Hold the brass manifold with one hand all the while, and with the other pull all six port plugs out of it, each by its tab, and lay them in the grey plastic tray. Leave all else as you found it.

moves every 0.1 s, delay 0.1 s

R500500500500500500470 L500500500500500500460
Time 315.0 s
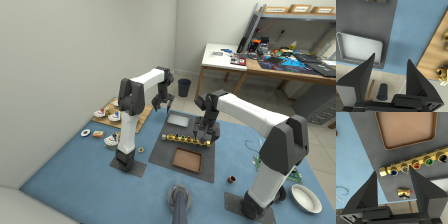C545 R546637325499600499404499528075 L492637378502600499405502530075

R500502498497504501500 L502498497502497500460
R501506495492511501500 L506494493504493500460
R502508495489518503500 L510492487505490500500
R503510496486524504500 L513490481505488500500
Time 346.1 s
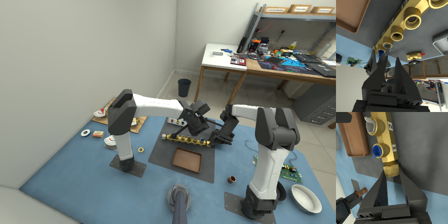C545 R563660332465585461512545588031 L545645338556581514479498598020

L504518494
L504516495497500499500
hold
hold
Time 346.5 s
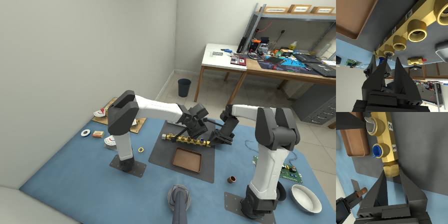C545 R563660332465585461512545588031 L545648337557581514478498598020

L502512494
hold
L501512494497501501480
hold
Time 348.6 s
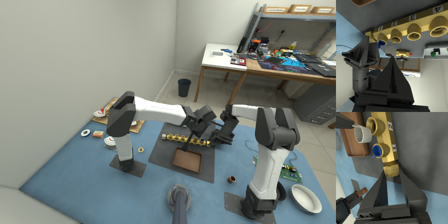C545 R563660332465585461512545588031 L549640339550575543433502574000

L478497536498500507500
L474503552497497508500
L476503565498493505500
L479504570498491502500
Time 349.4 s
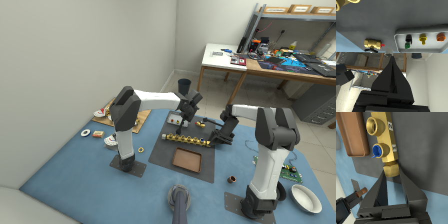C545 R563660332465585461512545588031 L532643373535579550419500558000

L479528554499491498500
L480538536497494500500
L485540519496498501500
L489538506496500501500
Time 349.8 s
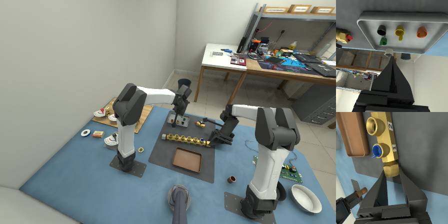C545 R563660332465585461512545588031 L525649386530580552413500549000

L492534498496502502500
L495527496
hold
hold
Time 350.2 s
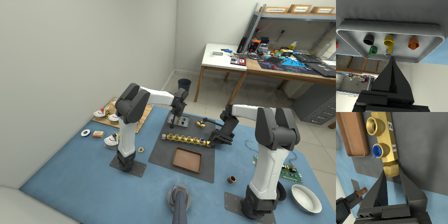C545 R563660332465585461512545588031 L522656386528581551413500549000

hold
hold
L494497498498498501520
L490482495499495502500
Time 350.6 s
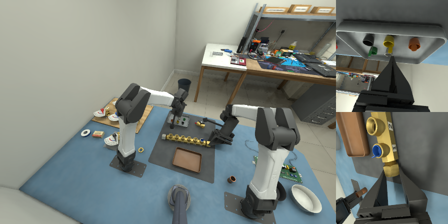C545 R563660332465585461512545588031 L522656387529581551413500549000

L491471488499493503500
L494460479498491503500
L500449470500489503500
L504446459501489503500
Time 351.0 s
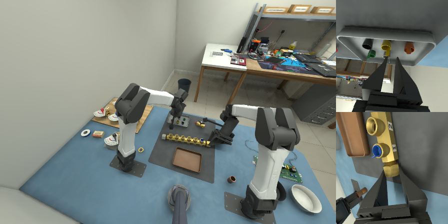C545 R563660332465585461512545588031 L520652382523584549411498545020

L497460444499487506500
L484478432497485511500
L477489429498482513500
L479494431501480513500
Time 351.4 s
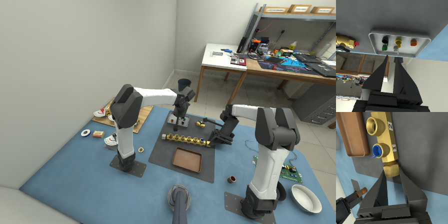C545 R563660332465585461512545588031 L524644368518585549408496540020

L496497436506482511500
L517499443509484507500
L537497453512487501500
L556496464514489494500
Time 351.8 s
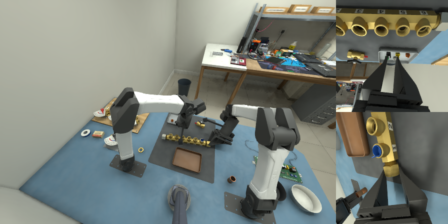C545 R563660332465585461512545588031 L528643345505585553406487531020

L567496473513491488500
L570496478512493484500
L569497482510495483500
L563500486508496483500
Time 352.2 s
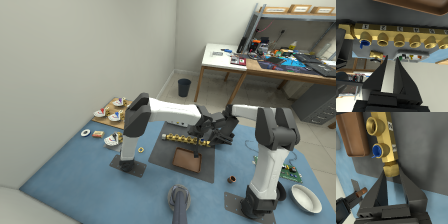C545 R563660332465585461512545588031 L545642337511579560404494527020

L545511490506497488500
L526522495504497494500
L511526498503498498500
L504525501503498500500
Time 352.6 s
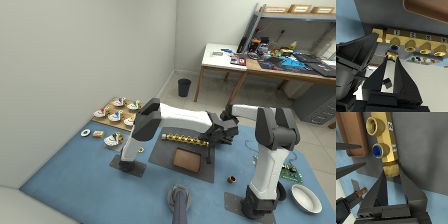C545 R563660332465585461512545588031 L557645333518575563403502525020

L500523501502498501500
L499520501502499502500
L500517501
hold
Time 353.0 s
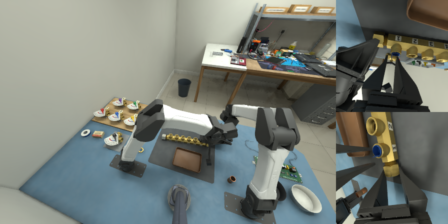C545 R563660332465585461512545588031 L557647333518575563403502525020

L499514501502499502500
hold
hold
L499513501502499502480
hold
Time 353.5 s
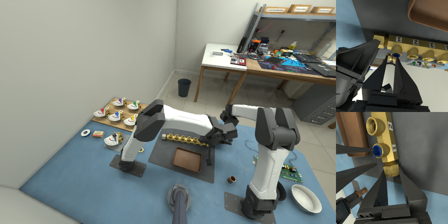C545 R563660332465585461512545588031 L557648333518575563403503525020

hold
hold
L501510502502500501500
L508495503503505496500
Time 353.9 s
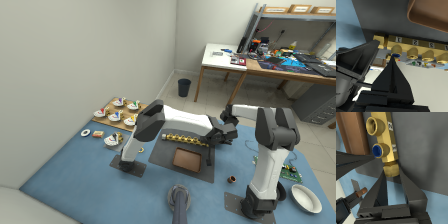C545 R563660332465585461512545588031 L557648333518575564403502525000

L516478504505511491500
L521464504506518488500
L524453504507524484500
L524442505507528482500
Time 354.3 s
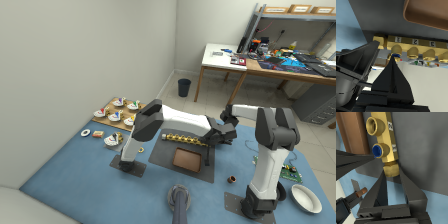C545 R563660332465585461512545588031 L557647333526574563407501537000

L523432506507530479500
L523431506507525479500
L523431506507519479500
hold
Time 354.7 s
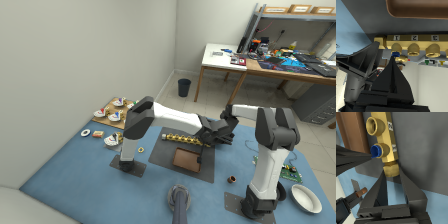C545 R563660332465585461512545588031 L557642333540572556416504555000

hold
hold
hold
L493495505500504500500
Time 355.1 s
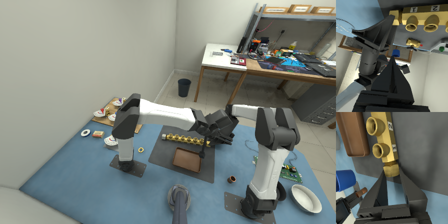C545 R563660332465585461512545588031 L561630334552563557420512559000

L482498510499505502500
L470502520498505504500
L459506530498505506500
L455507539498503506500
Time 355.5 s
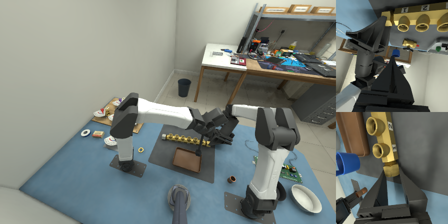C545 R563660332465585461512545588031 L555633339549567556420509560000

L455509544498503505500
L456510547499502504500
L457511548499502504500
L459517549498501504500
